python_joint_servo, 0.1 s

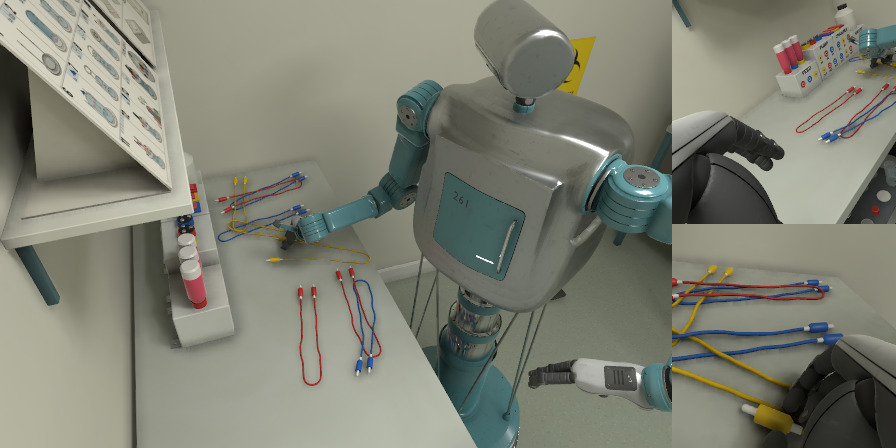R joints -8 13 12 100 -32 -96 140, 280 -520 0, 33 -41 -85, -78 -63 0, 10, tips 18 29 107, 18 65 108, 6 43 74. L joints 85 103 -95 122 133 -53 -48, 291 328 250, -18 -34 -92, -64 75 -15, 96, tips 15 12 123, 21 -106 124, 4 -106 125. Torso joints 373. Base. Camera 884 410 978, -51 -58 -64, -75 66 0
right.servo_j([-0.131, 0.226, 0.203, 1.753, -0.566, -1.675, 2.445])
right.gripper.move(0.010)
right.move_thumb(0.018, 0.029, 0.107)
right.move_index(0.018, 0.065, 0.108)
right.move_middle(0.006, 0.043, 0.074)
left.servo_j([1.488, 1.805, -1.665, 2.125, 2.326, -0.928, -0.832])
left.gripper.move(0.096)
left.move_thumb(0.015, 0.012, 0.123)
left.move_index(0.021, -0.106, 0.124)
left.move_middle(0.004, -0.106, 0.125)
torso.move(0.373)
base.move(0.000, 0.000, 0.000)

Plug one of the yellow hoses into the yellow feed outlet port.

right.servo_j([-0.127, 0.229, 0.200, 1.742, -0.564, -1.665, 2.445])
right.gripper.move(0.003)
right.move_thumb(0.018, 0.034, 0.107)
right.move_index(0.017, 0.060, 0.108)
left.servo_j([1.488, 1.804, -1.664, 2.124, 2.326, -0.928, -0.831])
